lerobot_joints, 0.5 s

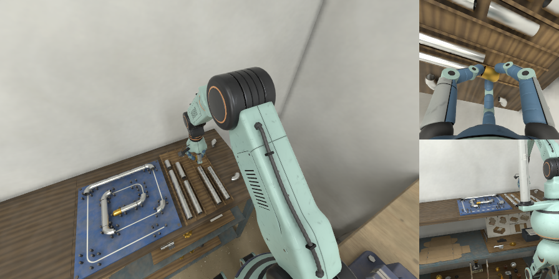R joints 1 37 93 0 42 10, 526 -6 877, 0 0 -100, 98 -18 0, 24, tips 0 -19 145, 19 10 146, -18 10 146. Torso joints 276. Base. Camera 45 173 1529, 63 -32 -71, -45 -89 0
{"j1.pos": 0.5, "j2.pos": 37.2, "j3.pos": 93.1, "j4.pos": -0.2, "j5.pos": 41.8, "j6.pos": 9.8, "grip.pos": 17, "thumb_x.pos": 0.0, "thumb_y.pos": -18.9, "thumb_z.pos": 145.0, "index_x.pos": 18.6, "index_y.pos": 9.7, "index_z.pos": 145.8, "middle_x.pos": -18.3, "middle_y.pos": 10.0, "middle_z.pos": 145.9, "t1.pos": 276.4, "forward.pos": 0.0, "left.pos": 0.0, "turn_left.pos": 0.0}

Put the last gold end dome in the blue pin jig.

{"j1.pos": -9.9, "j2.pos": 30.6, "j3.pos": 107.2, "j4.pos": -3.0, "j5.pos": 34.5, "j6.pos": 48.9, "grip.pos": 6, "thumb_x.pos": 0.0, "thumb_y.pos": -13.7, "thumb_z.pos": 143.0, "index_x.pos": 9.5, "index_y.pos": 5.7, "index_z.pos": 141.7, "middle_x.pos": -9.3, "middle_y.pos": 5.9, "middle_z.pos": 141.8, "t1.pos": 276.3, "forward.pos": 0.0, "left.pos": 0.0, "turn_left.pos": 0.0}
